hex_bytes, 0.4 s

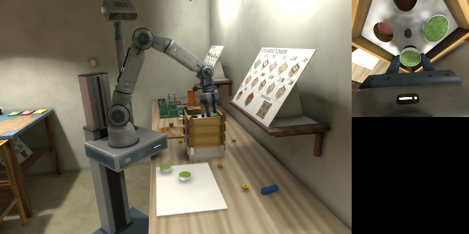R 171 376 1239, 13 99 -10, 63 0 77, 54. Base. Camera 615, -2 29 96, 100 6 0

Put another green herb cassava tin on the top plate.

8287FC8D0800800800980800800800
